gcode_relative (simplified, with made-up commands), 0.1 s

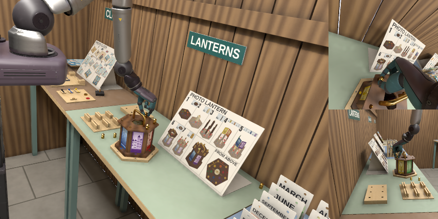R 523 44 159, 5 -3 -100, 91 -42 5, 2, tips 15 34 124, 16 57 125, 6 44 63, -10 41 57, -22 41 51. Base. Camera -32 -948 646, 51 78 -37, 86 -48 16

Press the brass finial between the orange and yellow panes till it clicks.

G91 G1 X0.0 Y0.0 Z1.1 A0.0 B0.0 C0.0 S0.6
M100 (middle) 0.1 1.1 -0.5
M100 (ring) 0.4 1.7 -0.7
M100 (little) -0.6 1.7 -1.5
